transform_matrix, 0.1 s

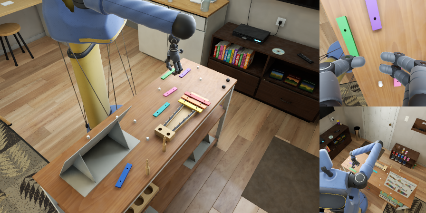R 533 -21 76, 1 -1 -100, 71 -71 1, 31, tips 0 -28 158, 15 26 160, -15 26 160. Base. Camera 700 -1465 1131, -13 71 -70, 98 18 1
matrix: 0.706 0.709 0.007 0.533 0.709 -0.706 -0.008 -0.021 -0.001 0.010 -1.000 0.076; gripper: 0.031; thumb: 0.000 -0.028 0.158; index: 0.015 0.026 0.160; middle: -0.015 0.026 0.160
base: 0.000 0.000 0.000

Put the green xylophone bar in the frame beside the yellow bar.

matrix: 0.586 0.810 0.007 0.513 0.810 -0.586 -0.006 0.016 -0.001 0.009 -1.000 0.069
